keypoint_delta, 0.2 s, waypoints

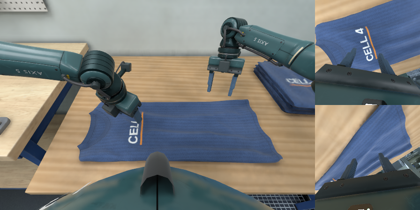R 237 375 412, -4 92 -39, 86 -17 -48, 64. L -91 375 294, 14 97 21, 85 -1 -52, 64. Base. Head 0 48. Camera 1282, 0 74 67, 100 0 0

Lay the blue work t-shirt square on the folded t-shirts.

R477500496495495486505502506 L526501479500497525489495504 B500500500
